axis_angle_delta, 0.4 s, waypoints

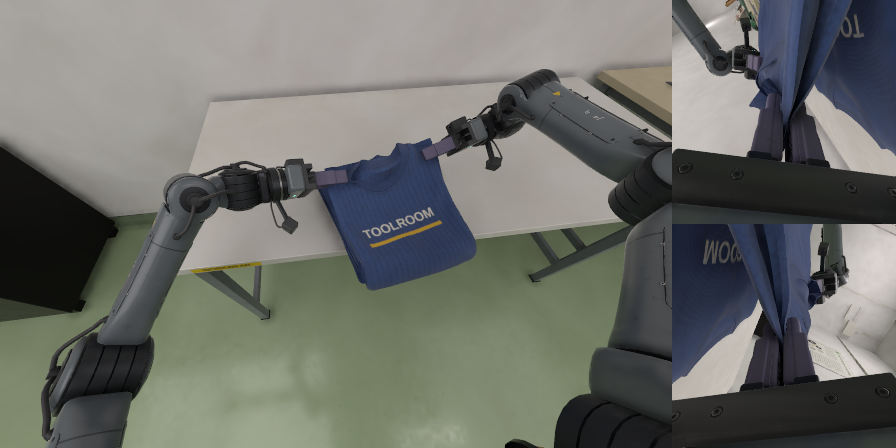R 539 -396 952, 4 97 -22, -53 21 83, 8. L 548 -173 953, -4 -98 -21, 54 16 -82, 10. Base. Head -23 57. Camera 224 -27 1317, 50 -21 -84, -39 -92 0

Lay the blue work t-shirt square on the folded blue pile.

right position: 5.1 -0.2 -4.2; rotation: -0.18 0.95 -0.24 18.8; gripper: 0.5
left position: 5.0 -0.2 -4.0; rotation: 0.27 0.93 0.25 19.1; gripper: 0.6
base: 0.0 0.0 0.0
